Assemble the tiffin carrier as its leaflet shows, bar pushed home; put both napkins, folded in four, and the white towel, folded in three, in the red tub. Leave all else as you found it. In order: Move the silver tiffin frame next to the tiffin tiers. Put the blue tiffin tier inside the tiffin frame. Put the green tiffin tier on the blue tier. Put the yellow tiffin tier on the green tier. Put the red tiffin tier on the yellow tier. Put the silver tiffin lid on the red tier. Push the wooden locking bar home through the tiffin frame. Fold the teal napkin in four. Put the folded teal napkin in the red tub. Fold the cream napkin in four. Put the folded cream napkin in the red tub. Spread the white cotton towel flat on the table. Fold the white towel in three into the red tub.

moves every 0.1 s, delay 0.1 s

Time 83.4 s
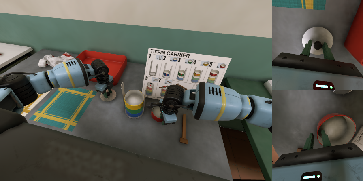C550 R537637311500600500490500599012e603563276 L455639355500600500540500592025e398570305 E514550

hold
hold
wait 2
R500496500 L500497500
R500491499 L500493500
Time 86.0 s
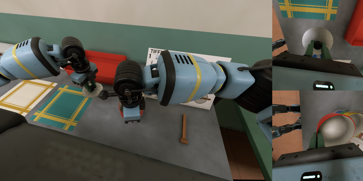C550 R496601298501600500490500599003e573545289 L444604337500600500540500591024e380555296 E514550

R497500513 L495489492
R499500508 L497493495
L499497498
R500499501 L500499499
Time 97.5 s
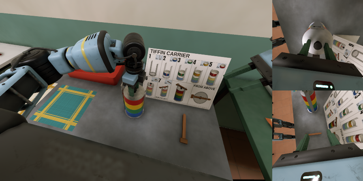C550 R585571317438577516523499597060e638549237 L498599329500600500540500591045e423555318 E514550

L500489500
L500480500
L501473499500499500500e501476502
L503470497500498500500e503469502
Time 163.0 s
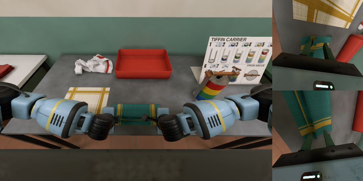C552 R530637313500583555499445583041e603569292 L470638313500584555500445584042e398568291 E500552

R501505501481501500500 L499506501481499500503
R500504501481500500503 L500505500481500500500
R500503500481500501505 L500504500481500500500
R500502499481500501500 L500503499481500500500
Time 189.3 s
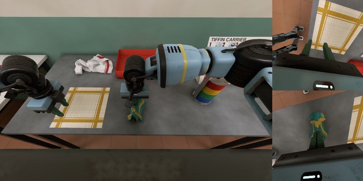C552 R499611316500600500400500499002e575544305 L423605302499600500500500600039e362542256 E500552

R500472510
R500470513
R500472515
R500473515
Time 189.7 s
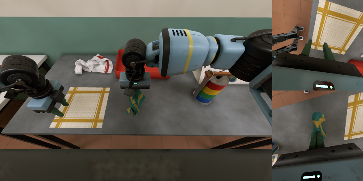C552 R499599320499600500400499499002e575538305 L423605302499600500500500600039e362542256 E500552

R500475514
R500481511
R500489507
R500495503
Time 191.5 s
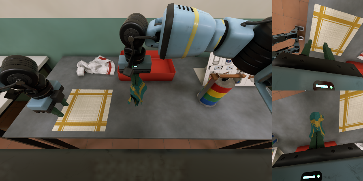C552 R499587327499600500400499499002e574533304 L423605302499600500500500600039e363542255 E500552

B523528500
B526531499
B528534499
B529535499
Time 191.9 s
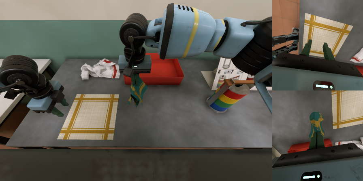C552 R499587327499600500400499499002e573533304 L423605302499600500500500600039e362542256 E500552

B531537499
B531538499
B531538499
B531538499
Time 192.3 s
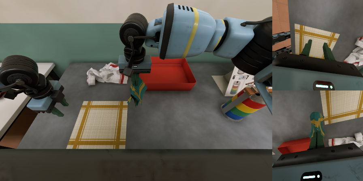C552 R499588327499600500400499499002e574533304 L423605302499600500500500600039e362542256 E500552

B531537499
B530536499
B529534500
B526531500
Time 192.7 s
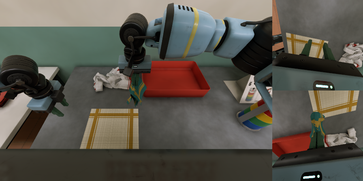C552 R499588327499600500400499499002e575533303 L423605302499600500500500600039e364542254 E500552

B524529499
B521526499
B519522499
B516518500
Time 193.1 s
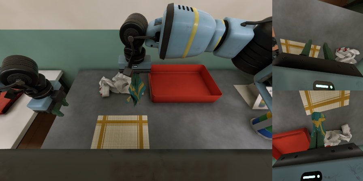C552 R500588327500600500400500499002e575533303 L423605302500600500500500600039e364542255 E500552

B512514500
B508510500
B505506500
hold
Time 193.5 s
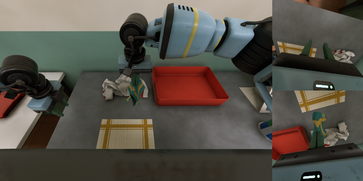C552 R500588327500600500400500499002e574533304 L423605302500600500500500600039e363542255 E500552

hold
hold
hold
hold
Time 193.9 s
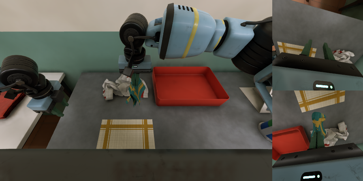C552 R499587327499600500400499499002e573533304 L423605302499600500500500600039e362542256 E500552

hold
hold
hold
hold
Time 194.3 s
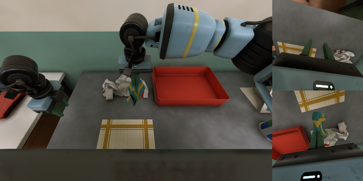C552 R499587327499600500400499499002e573533304 L423605302499600500500500600039e362542256 E500552

hold
hold
hold
hold
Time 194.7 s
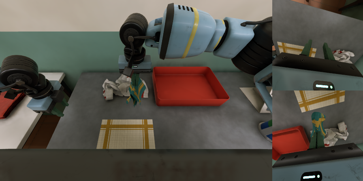C552 R499587327499600500400499499002e573533304 L423605302499600500500500600039e362542256 E500552

hold
hold
hold
hold
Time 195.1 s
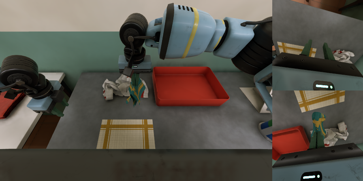C552 R499587327499600500400499499002e573533304 L423605302499600500500500600039e362542256 E500552

hold
R501502504
R502505508
R503509515
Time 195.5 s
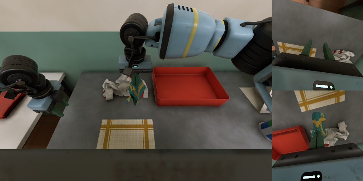C552 R500588328499600500400499499002e573533304 L423605302499600500500500600039e362542256 E500552

R504511521
R505513524
R505514525
R507514525
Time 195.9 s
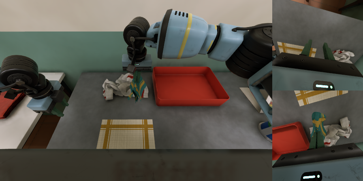C552 R502593337499600500400499499002e572536305 L423605302499600500500500600039e362542256 E500552

R509513524
R512513521
R515512517500500502500
R518509513500500503500
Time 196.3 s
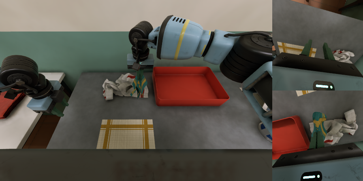C552 R507599347498600500400498499002e572541305 L423605302499600500500500600039e362542256 E500552

R520508509500500504500
R520506505500500504500
R520506503500500504500
R520506502500500504500
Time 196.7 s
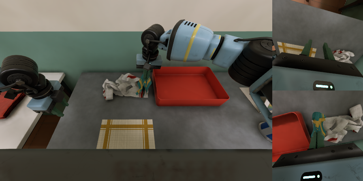C552 R514602350493600500400493499002e578543304 L423605302499600500500500600039e362542256 E500552

R521506502500500505500
R521505502500500505500
R521506502500500504500
R520507501500500504500
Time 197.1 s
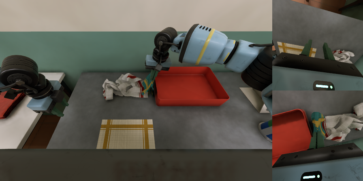C552 R525605351486599500401486499002e590546301 L423605302499600500500500600039e362542256 E500552

R520508502500500504500
R518507502500500505500
R516507501499500506500
R515508500499500507500
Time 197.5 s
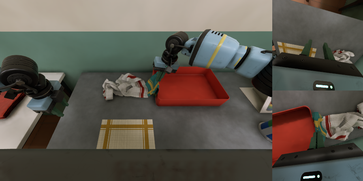C552 R532608352480598500402480499002e597549299 L423605302499600500500500600039e362542256 E500552

R514509500500501507500
R513509500500501507500
R514509500500500507500
R514510500500500507500
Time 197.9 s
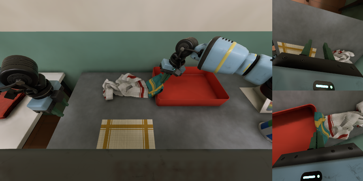C552 R538612352470595500405470500002e604553295 L423605302499600500500500600039e362542256 E500552

R513510500500500506500
R513510500500500506500
R513510500500500507500e511505492
R512510500500500506500e510505492
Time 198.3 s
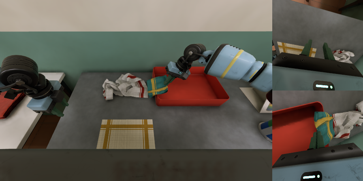C552 R544616352461592500408461499002e610557291 L423605302499600500500500600039e362542256 E500552

R512509500500500505500
R512510500500500505500
R511509500500500505500
R510509500500500505500
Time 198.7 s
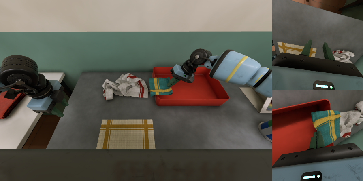C552 R549620352453588499412453499002e614560287 L423605302499600500500500600039e362542256 E500552

R511510500500500505500
R511511500500500505500
R510510500500500505500
R510510500500500505500
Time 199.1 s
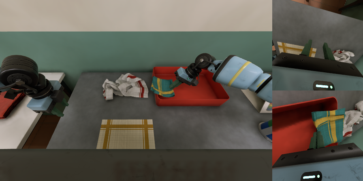C552 R554625352446584499416446499002e616564284 L423605302499600500500500600039e362542256 E500552

R510510500500500505500
R510510500500500504500
R509510500500500503500
R509510500500500503500
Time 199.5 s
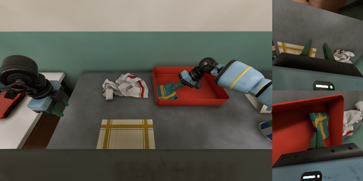C552 R558629352441581499419441499002e617567282 L423605302499600500500500600039e362542256 E500552

R509509500500500503500
R509509500500500503500
R508509500
R505508501501499502500e495520495
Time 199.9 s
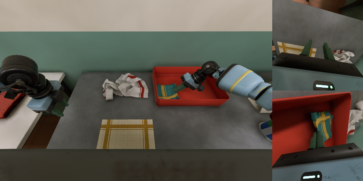C552 R562633352438579499421438499002e617570282 L423605302499600500500500600039e362542256 E500552

R505508501500500503500e491533491
R506508500e490534490
R505505500500501501500e490526492
R503502500e494515495
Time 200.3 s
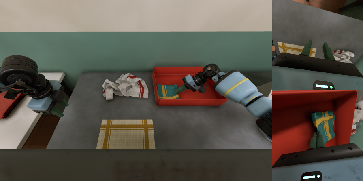C552 R565636352436577499423436500002e613583278 L423605302499600500500500600039e362542256 E500552

hold
R500501500
hold
hold
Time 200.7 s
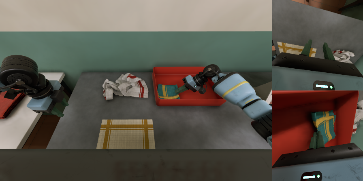C552 R565636352436577500423436500002e613584277 L423605302499600500500500600039e362542256 E500552

hold
R501500500500500498510
R503501500500500495516
R506502500500499490500
R509503500500499486508
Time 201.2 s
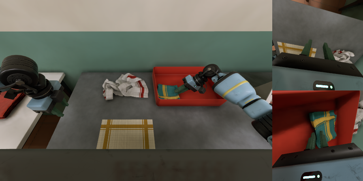C552 R566637352439579500421439500018e613584277 L423605302499600500500500600039e362542256 E500552

R512502500501500483500
R513502500501500482504
R514501500500500482500
R514501500500500483500
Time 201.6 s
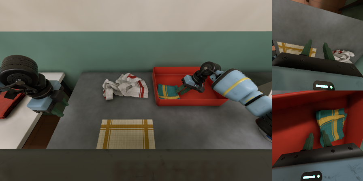C552 R570638352459591500409459499030e614580279 L423605302499600500500500600039e362542256 E500552

R514500500500500487500
R513499500500500491504
R513499500500500493500
R512498500500500493500
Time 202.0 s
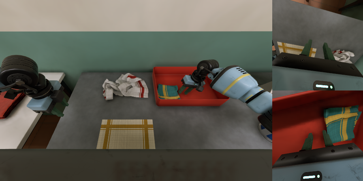C552 R576638352478598500402478499034e615577280 L423605302499600500500500600039e362542256 E500552

R511492500500500493500
R511486500500500493506
R510480500500500494500
R506476500500500494500
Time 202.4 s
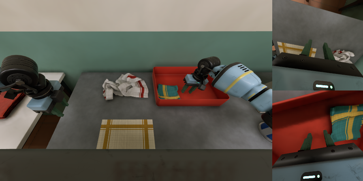C552 R581634352488599500401488499040e616574281 L423605302499600500500500600039e362542256 E500552

R498470499500504494500
R491465497499508496500
R486463497499510497500
R485466497500509497500
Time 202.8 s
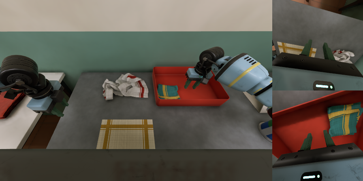C552 R581622352496600500400496505040e617569282 L423605302499600500500500600039e362542256 E500552

R488475497500507498500
R492484498499505499500
R496493499499502499500
hold
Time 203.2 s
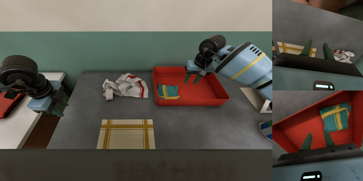C552 R576610350499600500401499516040e615565285 L423605302499600500500500600039e362542256 E500552

R500500500500500500500
R500500500
B499500500
B491503500
B477508500
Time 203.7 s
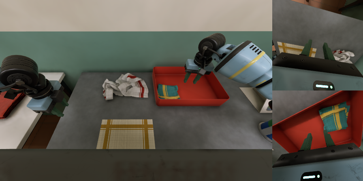C552 R575610350500600500401500516040e615565285 L423605302499600500500500600039e362542256 E500552

B463513500
B453517500
B450518500
B455516500
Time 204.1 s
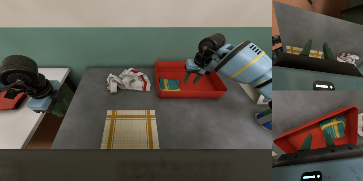C552 R575610351500600500401500516040e616565288 L423605302499600500500500600039e363542259 E500552

B466512500
B481507500
hold
hold
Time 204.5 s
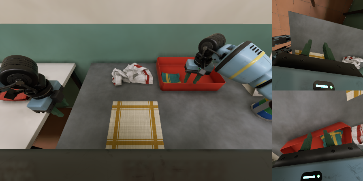C552 R576609351500600501401500516040e615565286 L423605302500600500500500600039e362542257 E500552

hold
hold
hold
hold
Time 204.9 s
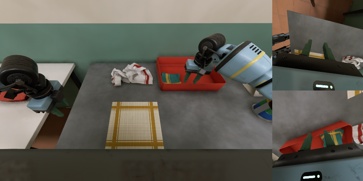C552 R576610351500600500401500516040e615565285 L423605302499600500500500600039e362542256 E500552

hold
hold
R497500497500502500500 L503501500
R493500493500506500500 L508502500
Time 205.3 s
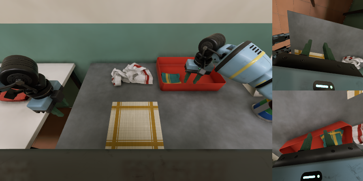C552 R575610350500600500401500516040e615565285 L423605302499600500500500600039e362542256 E500552

R487501487500510500500 L514505500
R482502483500514500500 L520507500
R479502480500517500500 L523508500
R478502479500518500500 L524508500
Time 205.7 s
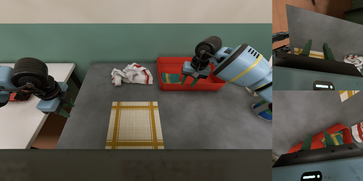C552 R569610344500600500406500533040e616566284 L430607302499600500500500600039e365542261 E500552

R477501478500517500500 L524508500
R477501478500517500500 L524508500
R478502479500518500500 L524508500e514501520
R478502479500518501500 L524508500e515500520
